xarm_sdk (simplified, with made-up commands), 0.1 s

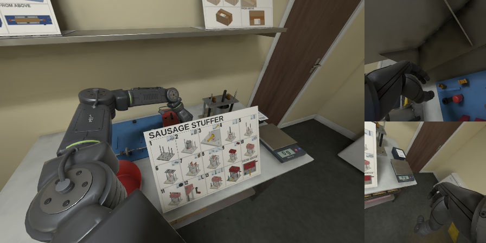R 495 -269 377, -1 0 -100, 100 0 -1, 29, tips 13 10 91, 13 68 91, 6 36 62, -8 34 55, -18 33 50. L 524 381 160, 30 16 -94, 2 99 17, 25, tips 13 -21 104, 20 -58 105, 6 -58 105, -8 -34 55, -18 -33 50. Base. Head 41 40. Camera 118 55 639, 58 49 -65, 65 -76 0
right.set_servo_cartesian([495.0, -268.8, 376.5, -179.4, 0.0, 90.1])
right.set_gripper_position(304)
right.move_thumb(13.3, 10.5, 90.7)
right.move_index(13.0, 67.6, 91.4)
right.move_middle(5.5, 36.2, 62.4)
right.move_ring(-8.2, 34.1, 55.3)
right.move_little(-17.9, 32.6, 49.8)
left.set_servo_cartesian([523.6, 381.2, 160.1, 169.8, 16.9, 176.0])
left.set_gripper_position(260)
left.move_thumb(12.8, -20.8, 104.3)
left.move_index(20.1, -58.0, 105.4)
left.move_middle(5.6, -58.2, 105.4)
left.move_ring(-8.4, -33.6, 55.5)
left.move_little(-17.8, -32.8, 49.9)
base.move(0.0, 0.0, 0.0)
head.move(40.5, 40.5)

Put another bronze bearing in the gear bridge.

right.set_servo_cartesian([495.1, -268.9, 376.4, -179.4, 0.0, 90.1])
right.set_gripper_position(309)
right.move_thumb(12.6, 10.3, 90.5)
right.move_index(13.1, 67.5, 91.4)
right.move_middle(5.5, 36.2, 62.5)
right.move_ring(-8.3, 34.0, 54.6)
right.move_little(-17.7, 32.6, 49.5)
left.set_servo_cartesian([505.0, 388.9, 122.2, 168.7, 14.6, 163.7])
left.set_gripper_position(263)
left.move_thumb(12.8, -20.9, 104.4)
left.move_ring(-8.4, -33.7, 56.0)
left.move_little(-17.6, -32.7, 49.9)
base.move(0.1, -0.1, 0.0)
head.move(40.4, 40.4)
